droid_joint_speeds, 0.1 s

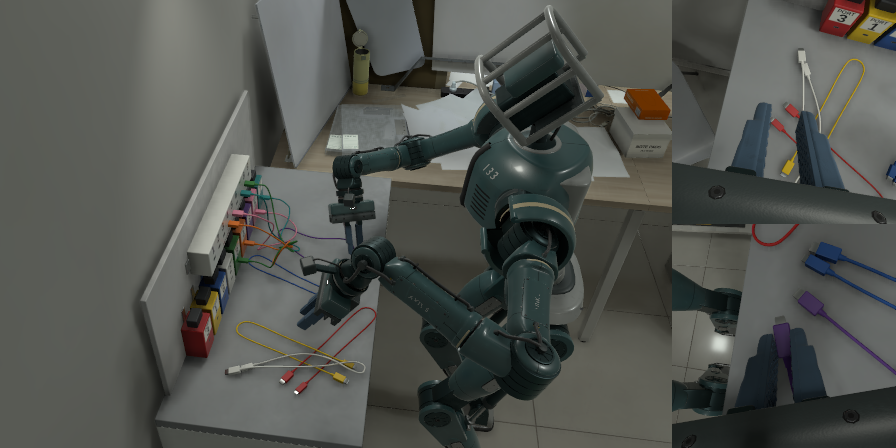R joints 48 22 -52 100 79 -88 -47, 405 12 77, -18 54 -82, 95 32 0, 12. L joints 115 87 -98 116 81 -75 31, 463 408 259, 57 1 -82, 0 -100 0, 22. Torso joints 383. Base. Camera 318 1189 1175, 9 -75 -65, -99 -13 2

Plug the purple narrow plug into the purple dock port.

[-0.09, 0.19, 0.13, 0.25, -0.26, 0.18, 0.64, 1.00, 0.00, 0.00, 0.00, 0.00, 0.00, 0.00, 0.00, 0.80, 0.000, 0.000, 0.000, 0.00]
